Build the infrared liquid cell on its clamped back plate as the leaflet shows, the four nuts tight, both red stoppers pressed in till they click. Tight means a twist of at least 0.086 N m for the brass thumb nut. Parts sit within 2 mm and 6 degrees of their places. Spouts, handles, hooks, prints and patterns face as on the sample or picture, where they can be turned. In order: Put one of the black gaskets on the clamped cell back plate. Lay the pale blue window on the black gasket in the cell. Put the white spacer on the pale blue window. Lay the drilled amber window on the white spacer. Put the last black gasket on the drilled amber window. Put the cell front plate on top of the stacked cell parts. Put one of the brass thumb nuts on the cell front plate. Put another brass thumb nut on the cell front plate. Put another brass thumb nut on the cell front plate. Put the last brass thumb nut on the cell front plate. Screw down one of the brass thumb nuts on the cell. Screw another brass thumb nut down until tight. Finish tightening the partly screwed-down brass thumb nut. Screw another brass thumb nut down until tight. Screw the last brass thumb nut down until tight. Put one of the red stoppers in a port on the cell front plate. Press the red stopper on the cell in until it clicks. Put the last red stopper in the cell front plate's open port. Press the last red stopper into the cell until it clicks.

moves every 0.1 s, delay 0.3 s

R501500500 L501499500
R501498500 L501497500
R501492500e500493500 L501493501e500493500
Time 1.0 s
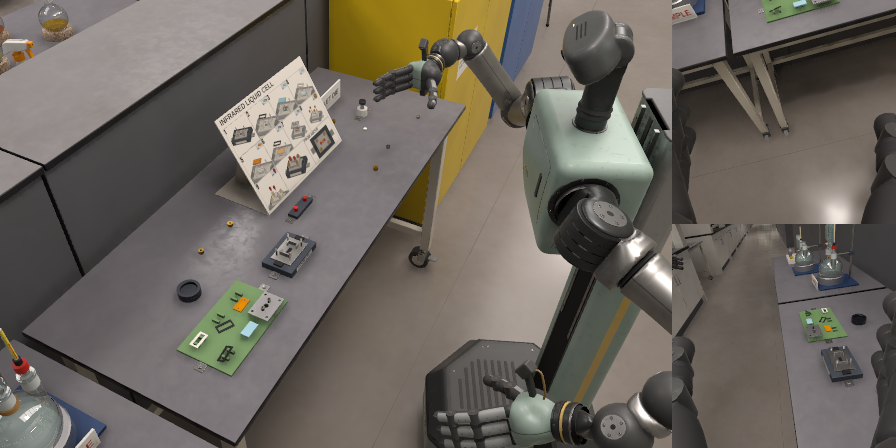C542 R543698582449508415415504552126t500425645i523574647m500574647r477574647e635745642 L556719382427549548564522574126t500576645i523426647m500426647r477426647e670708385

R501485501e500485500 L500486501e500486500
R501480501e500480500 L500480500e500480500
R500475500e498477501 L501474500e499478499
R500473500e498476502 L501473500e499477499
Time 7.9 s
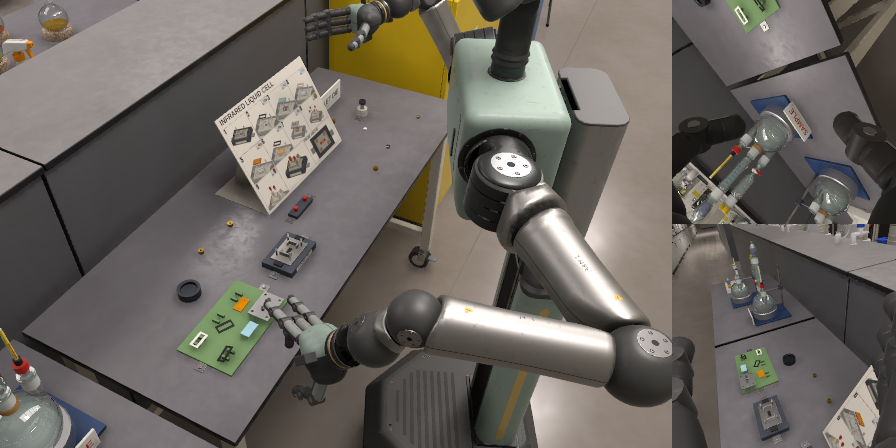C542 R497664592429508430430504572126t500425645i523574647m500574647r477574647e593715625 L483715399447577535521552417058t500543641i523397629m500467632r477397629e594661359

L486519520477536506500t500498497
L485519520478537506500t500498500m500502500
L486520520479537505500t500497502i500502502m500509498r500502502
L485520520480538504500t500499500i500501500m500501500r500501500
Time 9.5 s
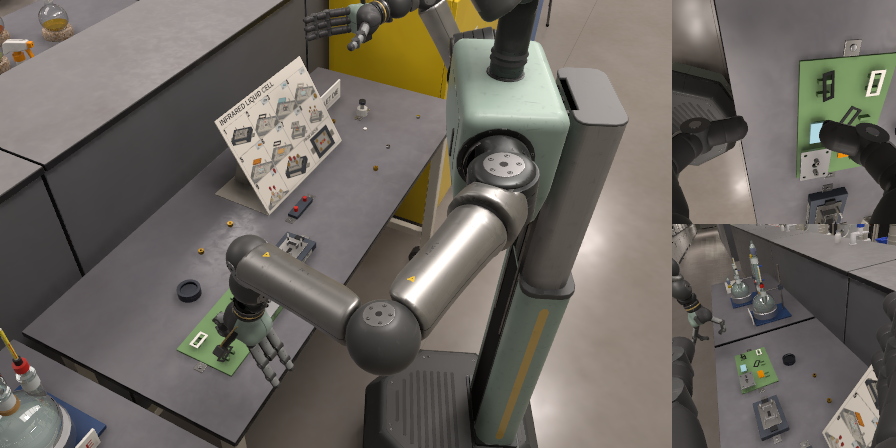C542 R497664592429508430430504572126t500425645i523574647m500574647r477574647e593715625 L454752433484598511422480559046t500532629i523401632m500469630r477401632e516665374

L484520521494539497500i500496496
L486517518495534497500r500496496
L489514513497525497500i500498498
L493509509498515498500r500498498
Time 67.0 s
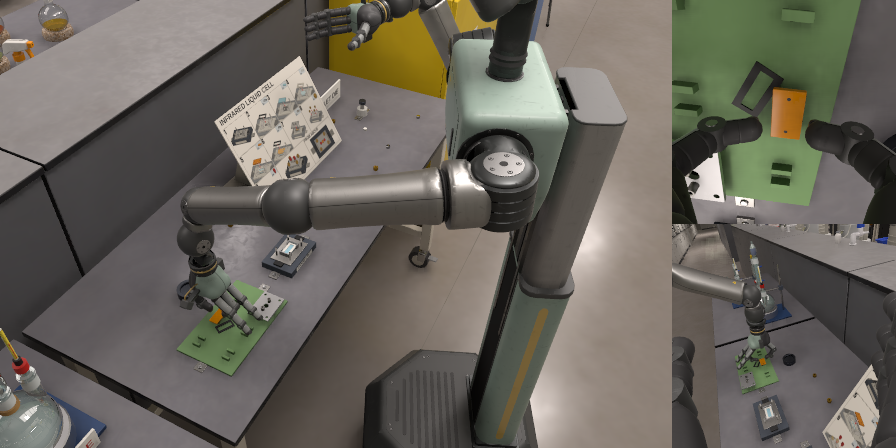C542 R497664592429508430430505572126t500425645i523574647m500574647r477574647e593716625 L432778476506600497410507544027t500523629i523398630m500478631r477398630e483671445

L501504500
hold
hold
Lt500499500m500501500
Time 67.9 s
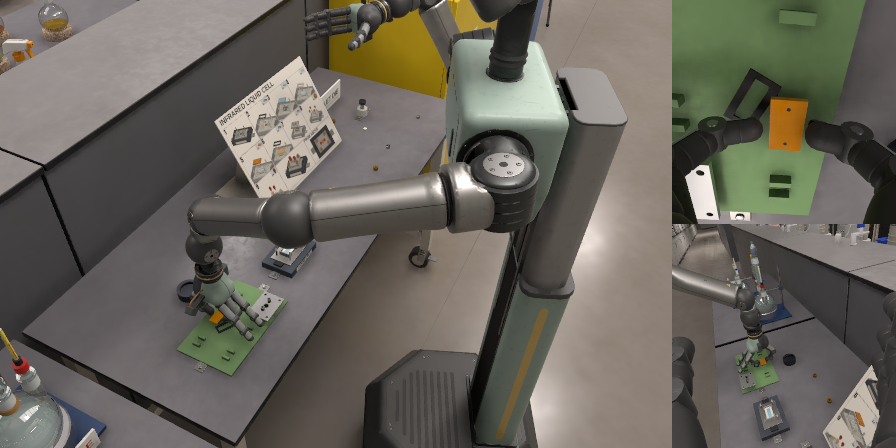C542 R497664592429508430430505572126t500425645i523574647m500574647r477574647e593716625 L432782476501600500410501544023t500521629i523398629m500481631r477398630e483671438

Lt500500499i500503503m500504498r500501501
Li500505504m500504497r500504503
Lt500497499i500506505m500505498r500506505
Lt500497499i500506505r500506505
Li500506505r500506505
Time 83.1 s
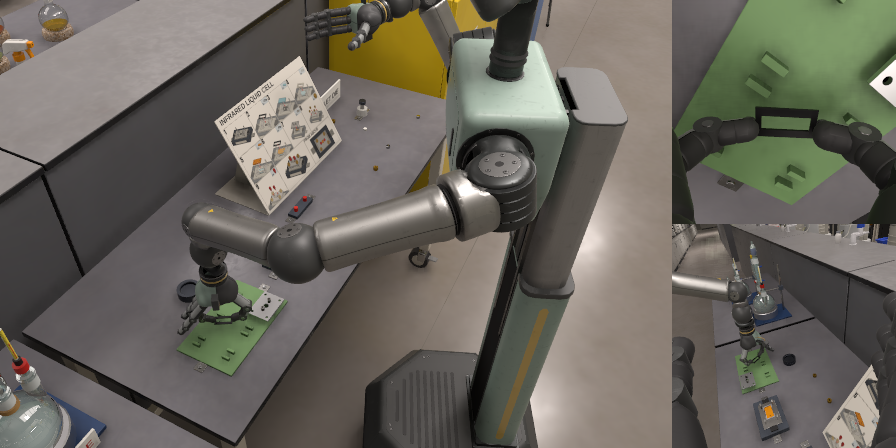C542 R497664592429508430430505572126t500425645i523574647m500574647r477574647e593716625 L435777471500600501600500506034t500528629i523411640m500476630r477408638e486678425

L498496503501529500500
L498497503500529501500
L498498503501529501500
L498498503501529500500
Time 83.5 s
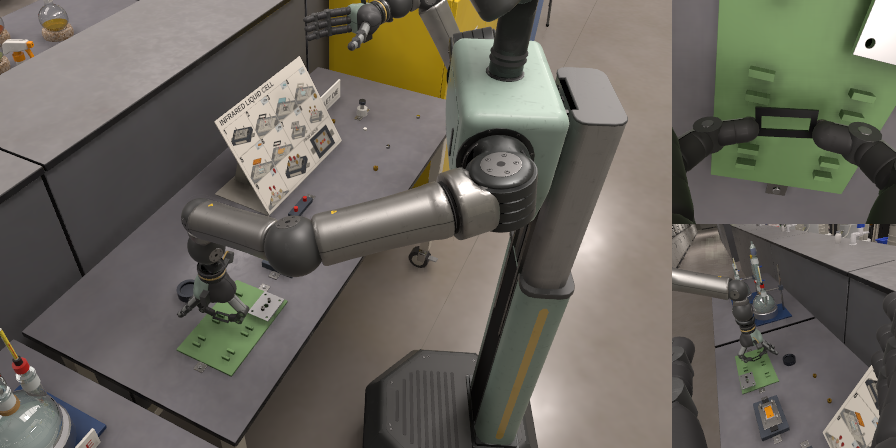C542 R497664592429508430430504572126t500425645i523574647m500574647r477574647e593716625 L435775472501600502593500464034t500528629i523411640m500476630r477408638e485674426

L498499503501528500500
L498499504501528501500
L498499502501528501500
L498500503501528501500
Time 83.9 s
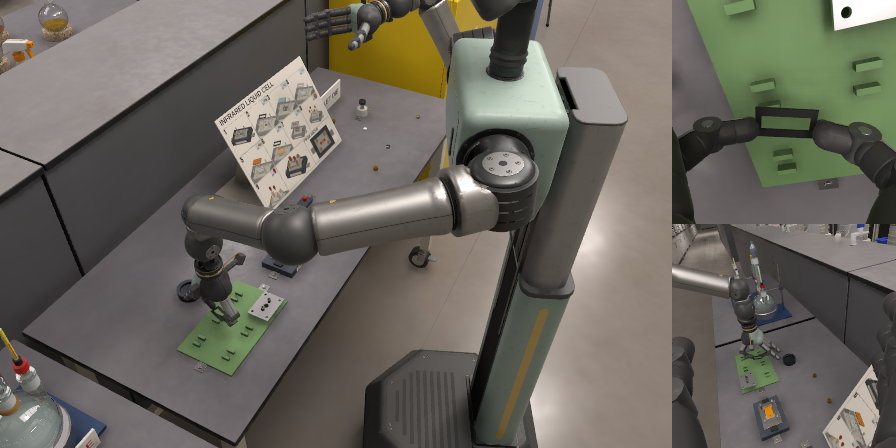C542 R497664592429508430430505572126t500425645i523574647m500574647r477574647e593716625 L434774473501600502569501428034t500528629i523411640m500476630r477408638e484671429

L499501503501529501500
L499502503501528501500e498493511
L498503502501529501500
L499503502501529501500
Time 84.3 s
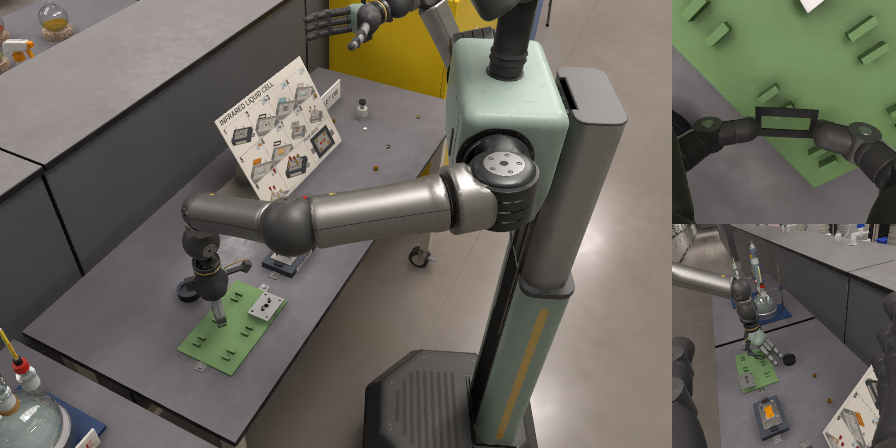C542 R497664592429508430430505572126t500425645i523574647m500574647r477574647e593716625 L432775475501600503533503406034t500528629i523411640m500476630r477408638e483669432

L500503501501528501500
L500503500501525501500
L500504499501522501500e499506505
L501505499500515500500e501508505
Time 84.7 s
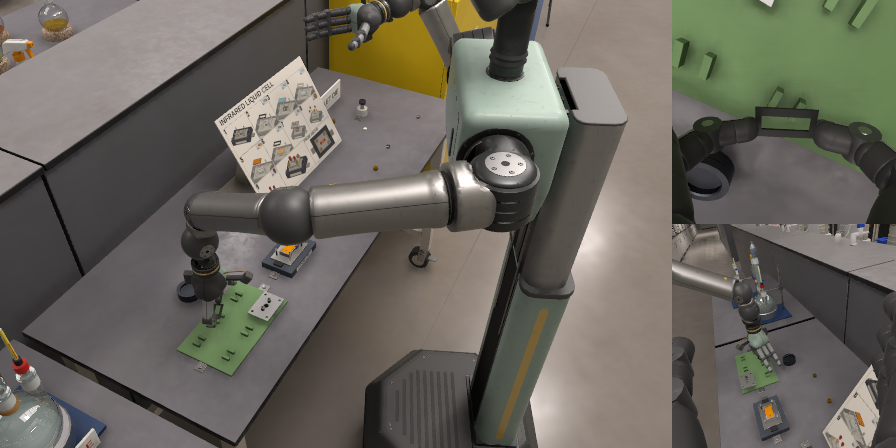C542 R497664592429508430430505572126t500425645i523574647m500574647r477574647e593716625 L431776477501600504490504401034t500528629i523411640m500476630r477408638e483667436

L502505499500509500500
L500502500
hold
hold
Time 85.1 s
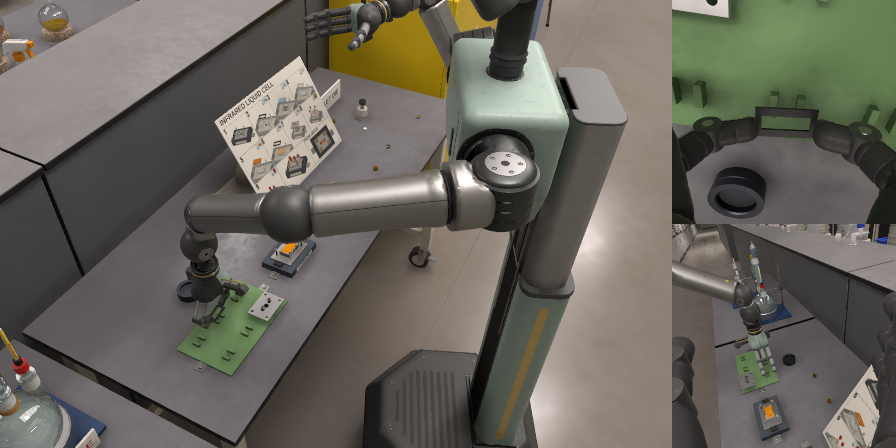C542 R497664592429508430430505572126t500425645i523574647m500574647r477574647e593716625 L431779477502600504458504410034t500528629i523411640m500476630r477408638e483668437

hold
L502500498
L503502498
L503503498
L502504499
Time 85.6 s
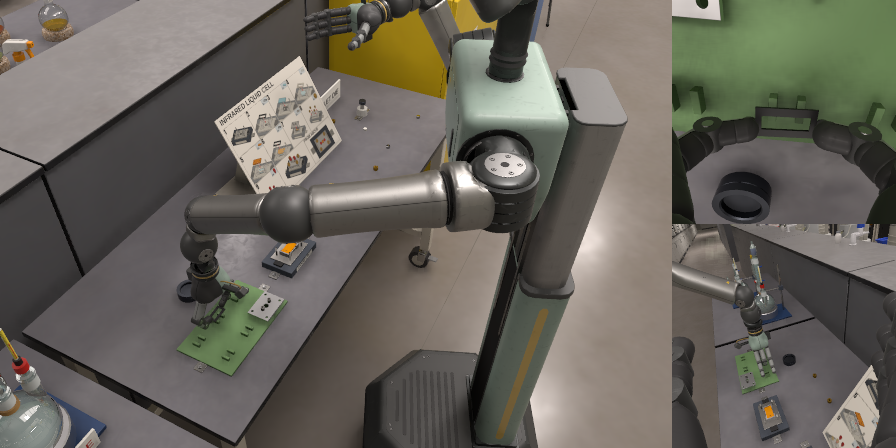C542 R497664592429508430430505572126t500425645i523574647m500574647r477574647e593716625 L431779477502600504456505410034t500528629i523411640m500476630r477408638e483668438

L502504499
L502504499
hold
L501499499t500496498m500504499
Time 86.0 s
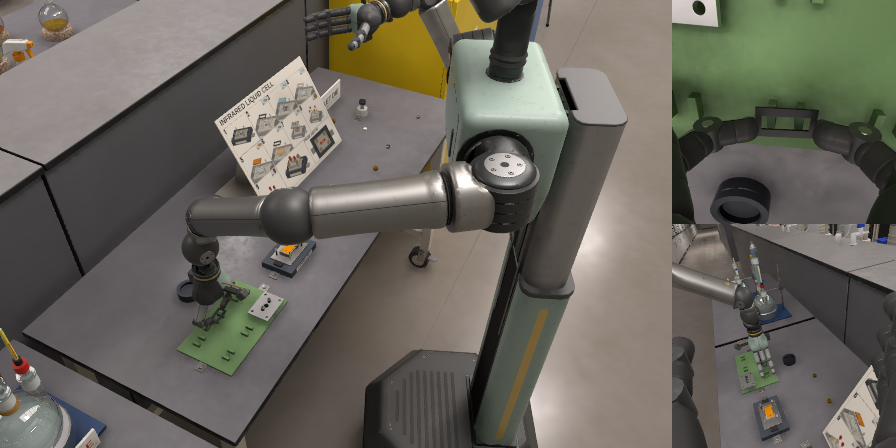C542 R497664592429508430430505572126t500425645i523574647m500574647r477574647e593716625 L431781477502600504456505410034t500528629i523411640m500476630r477408638e483669437

hold
hold
hold
hold
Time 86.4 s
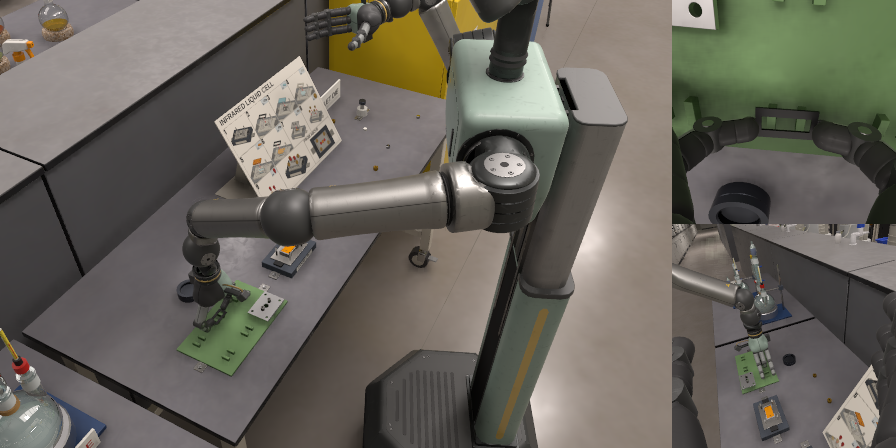C542 R497664592429508430430505572126t500425645i523574647m500574647r477574647e593716625 L432782477502600504456504410034t500528629i523411640m500476630r477408638e483670438

hold
Lt500497499
Lt500499500i500498499m500502500
Lt500501500i500499500m500500501
Lm500499500
hold
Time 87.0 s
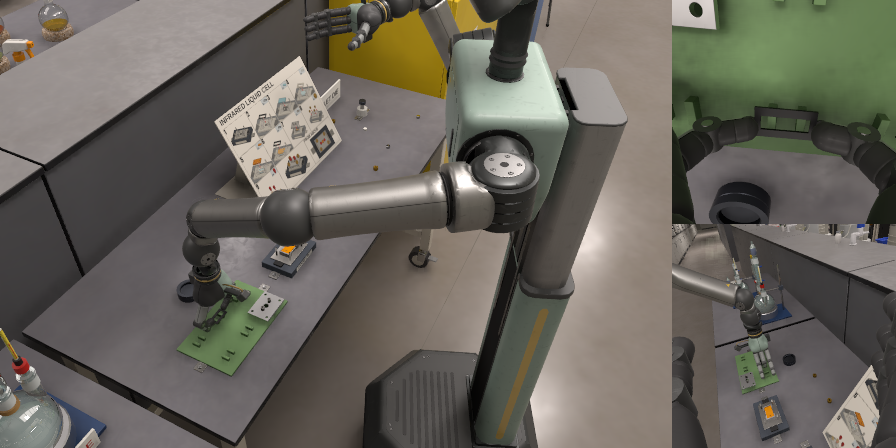C542 R497664592429508430430505572126t500425645i523574647m500574647r477574647e593716625 L432781477502600504456505410034t500527628i523411640m500476631r477408638e483670438

Lt500502500i500498499m500497499r500499499
Lt500505500i500493495m500494499r500494496
Li500491493m500494500r500492494
Li500494495m500496500
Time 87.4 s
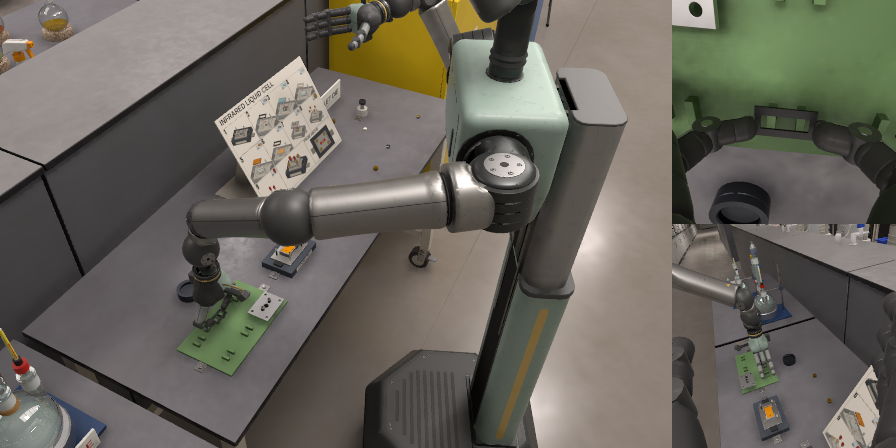C542 R497664592429508430430505572126t500425645i523574647m500574647r477574647e593716625 L432781477502600504456505410035t500528628i523412641m500475631r477408638e483670438

Li500493494r500493494
Lt500501501i500492494
Lr500497497
hold
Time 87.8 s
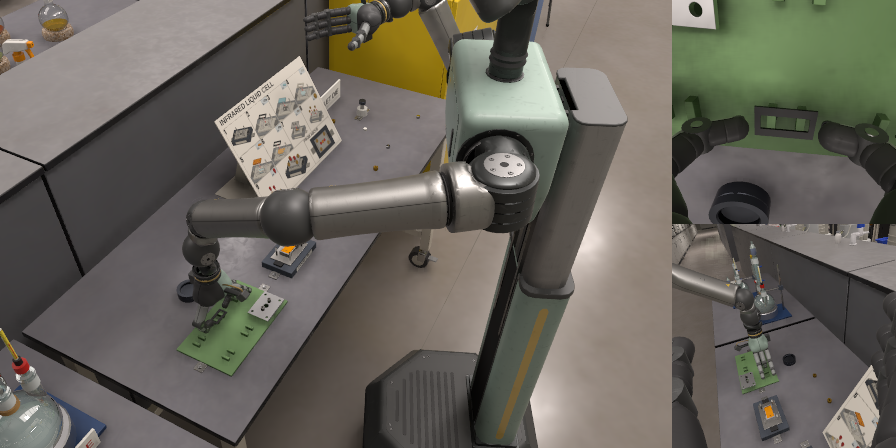C542 R497664592429508430430505572126t500425645i523574647m500574647r477574647e593716625 L432781477502600504456505410045t500532628i523405635m500470631r477401633e483670438

hold
Li500499499
L501498499
L501497499t500501500
L501495499500502500500t500498500m500504500
L501491499500505500500t500494500m500505500
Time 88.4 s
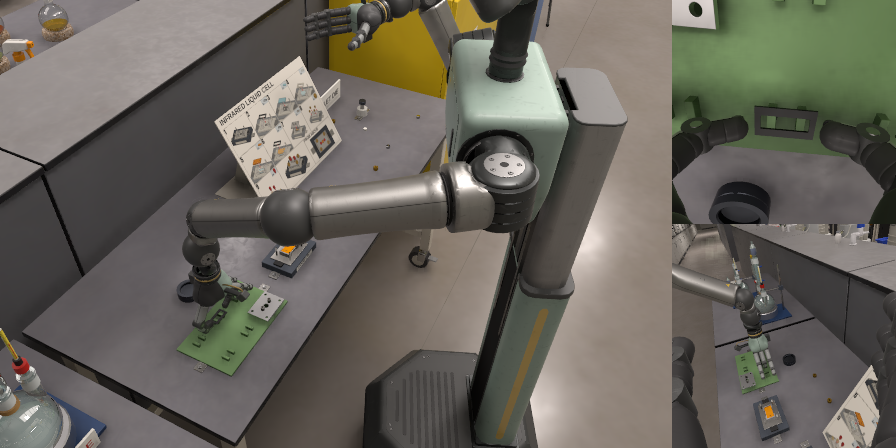C542 R497664592429508430430505572126t500425645i523574647m500574647r477574647e593716625 L432781477502600504456505410046t500533629i523398630m500469631r477398629e483670438

L501490499500514501500t500491500m500505500
L501491498500525502500t500494500m500505500e499494499
L501492499500533502500t500496500m500505500e501496499
L501492499500539502500t500497500e499496501
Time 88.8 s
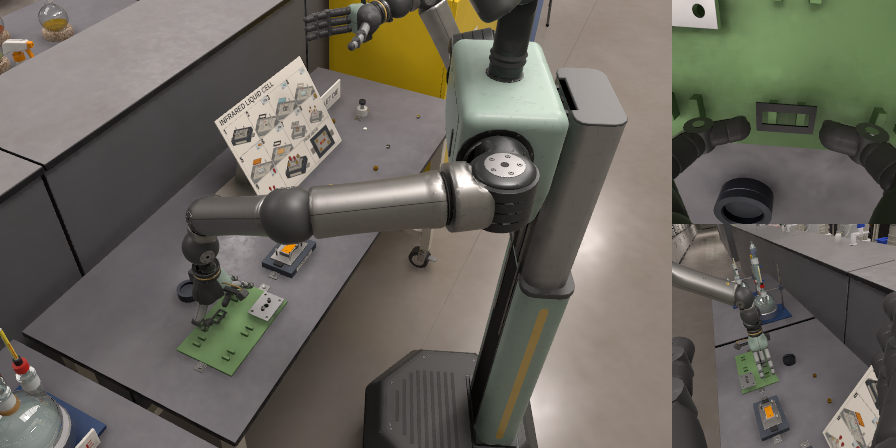C542 R497664592429508430430505572126t500425645i523574647m500574647r477574647e593716625 L432779477502600504453504412042t500531629i523397629m500472631r477398629e483668437

L501491499499541501500e501496503
L502491499499542501500t500501499m500502499e500495503
L502495499500542502500t500499498i500505504m500505498r500504504e499497500
L502500498500543502500t500499499i500499500m500501500r500499500e500500500
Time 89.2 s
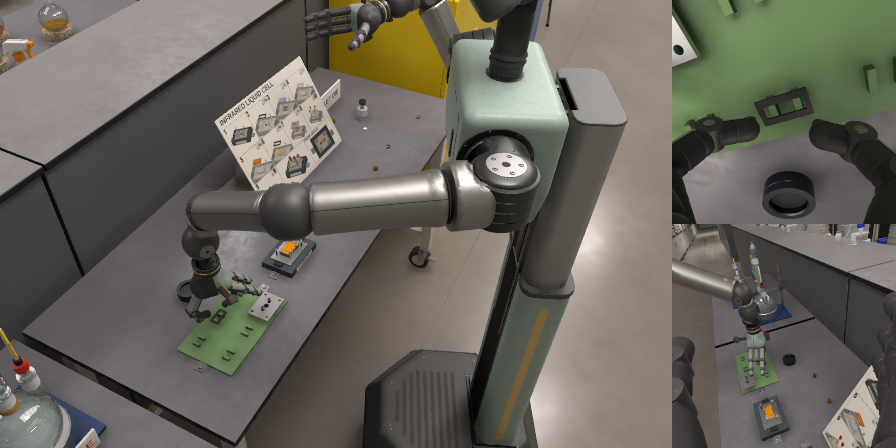C542 R497664592429508430430504572126t500425645i523574647m500574647r477574647e593716625 L432776477501600503418503443030t500525630i523397629m500477631r477398629e483665436

L503504498499539501500i500501501m500502499r500501501e500505503
L502505499499535501500i500498498m500498501r500499499e499506505
L501506499499526500500r500498498e501506506
L501507499499517500500i500499499e501506507
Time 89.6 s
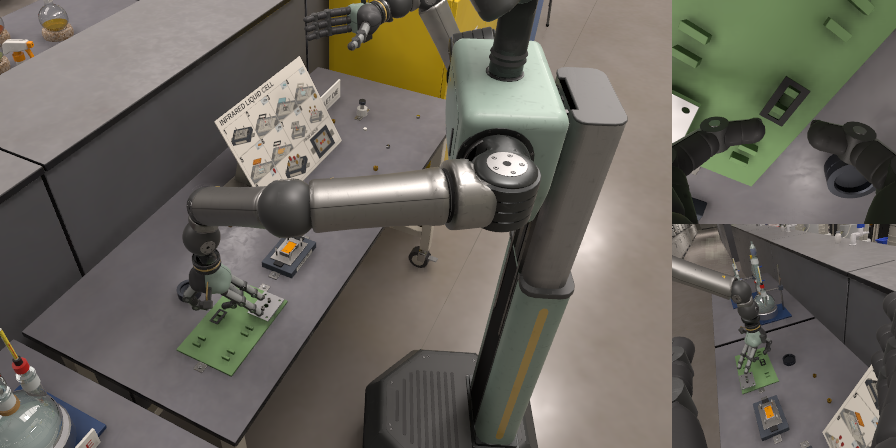C542 R497664592429508430430505572126t500425645i523574647m500574647r477574647e593716625 L432774476500600502400500503026t500524628i523400631m500481629r477399630e482663436

L501505499500509500500
hold
hold
hold
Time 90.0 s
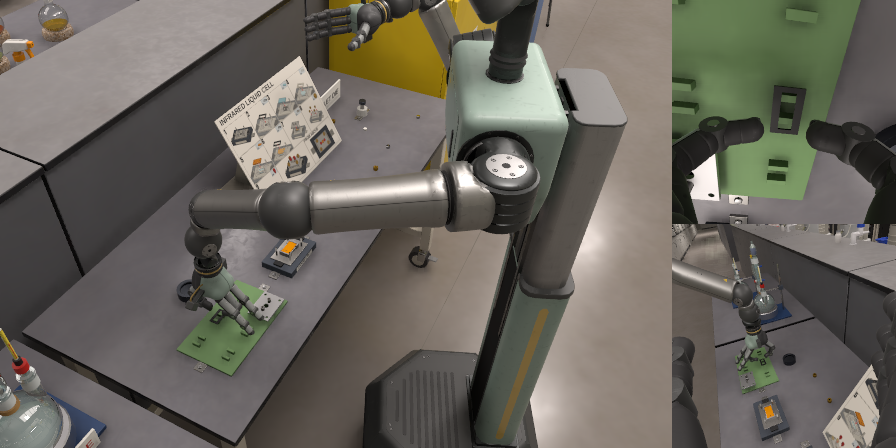C542 R497664592429508430430505572126t500425645i523574647m500574647r477574647e593716626 L432777476500600500409500542027t500524629i523398629m500479630r477400631e482666437

hold
L501502499
L501504499
L501506499500499501500
L501506498
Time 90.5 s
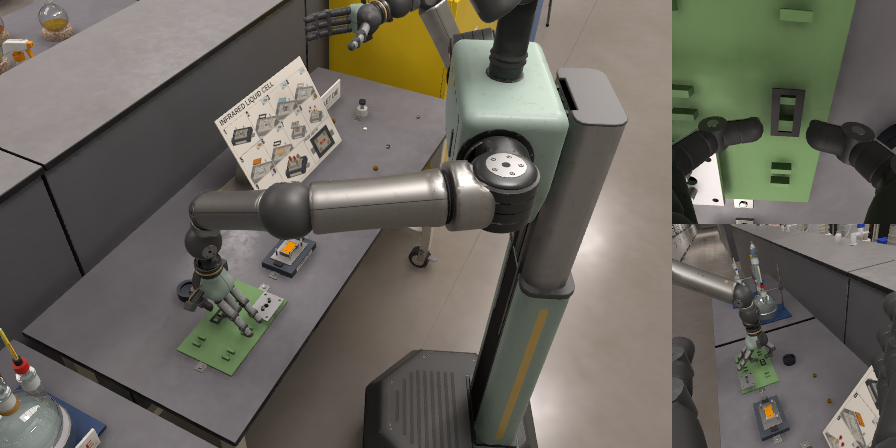C542 R497664592429508430430505572126t500425645i523574647m500574647r477574647e593716625 L432778476500600500411500545027t500524628i523397629m500479630r477399631e482666437

L501506498
L501505499
L501503499
hold
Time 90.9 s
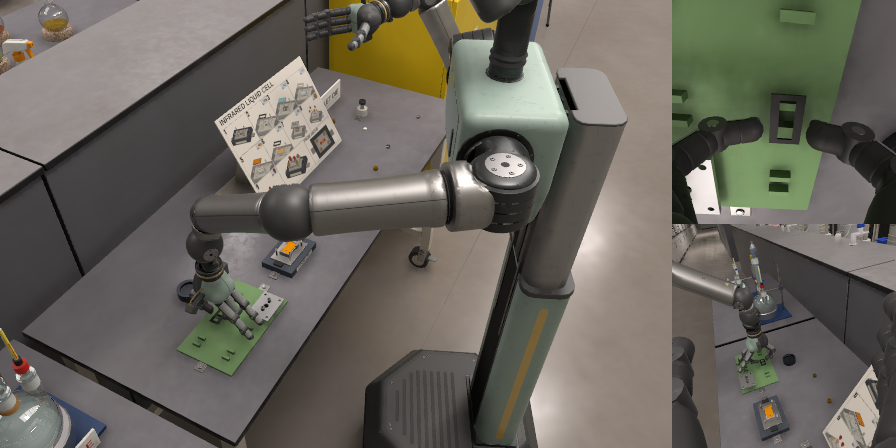C542 R497664592429508430430505572126t500425645i523574647m500574647r477574647e593716625 L432780476500600500410500544027t500524628i523397629m500479630r477399631e483668438

L501499499
Lt500498500m500501500r500498498
Lt500495500m500505500
hold
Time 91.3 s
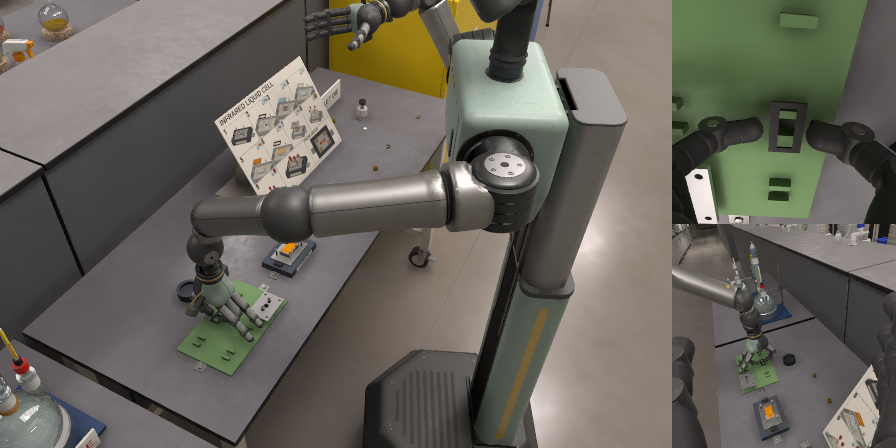C542 R497664592429508430430505572126t500425645i523574647m500574647r477574647e593716625 L432782476500600500410500544027t500524628i523397629m500479630r477399631e483669438

Lt500496500m500505500
Lt500497500m500505500
Lt500497500m500505500
Lt500501500i500501501m500501500r500498498
Lt500499499i500504504m500503498r500501500
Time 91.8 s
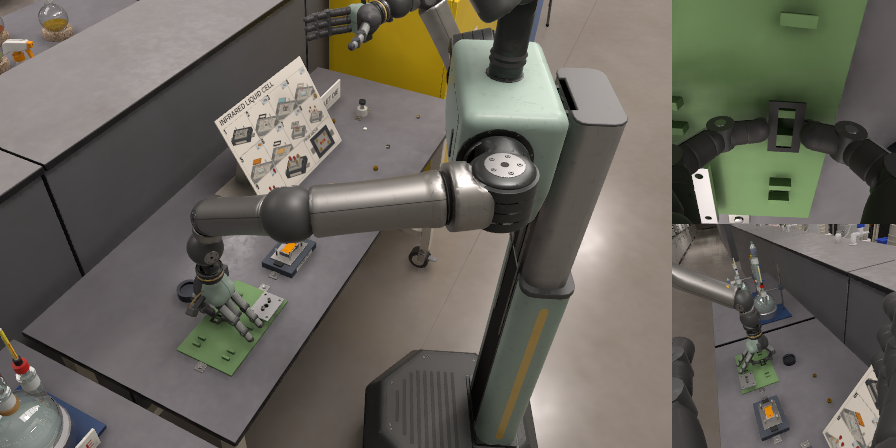C542 R497664592429508430430505572126t500425645i523574647m500574647r477574647e593716625 L432782476500600500410500544018t500519629i523397629m500484630r477400631e483669438

Lt500499498i500506505r500503503
Lt500497498i500506505m500505498r500504503
L501500499t500497499i500506505r500503502
Li500506505r500503502
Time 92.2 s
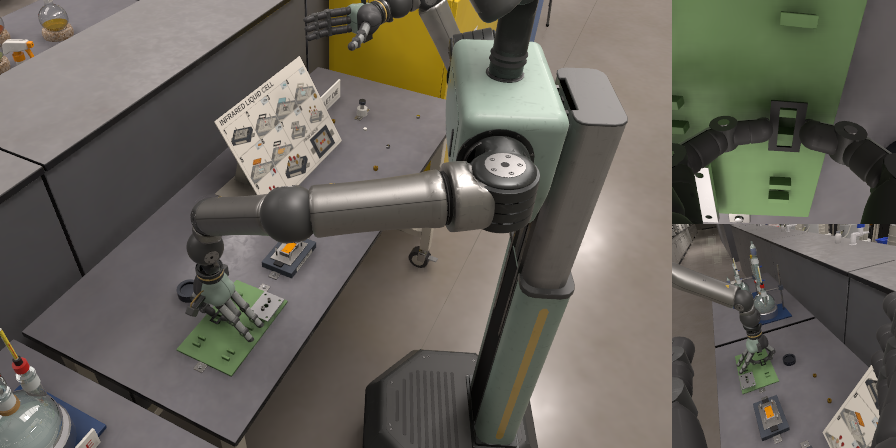C542 R497664592429508430430505572126t500425645i523574647m500574647r477574647e593716625 L432782476499600500410500544016t500519629i523399630m500485630r477402633e483669438

Li500507505r500505504
L501498499i500503502r500506504
L501497499
L501495499i500501501r500501500
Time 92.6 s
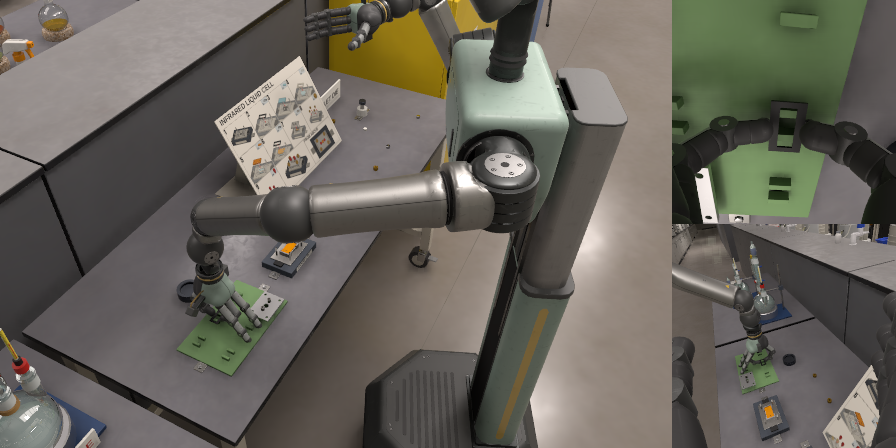C542 R497664592429508430430505572126t500425645i523574647m500574647r477574647e593716625 L432782476499600500410500544016t500519629i523406636m500485630r477406636e483669438

L501493499i500503502r500501501
L501493499i500502501r500502501
L501493499i500499499
Li500501500r500500499
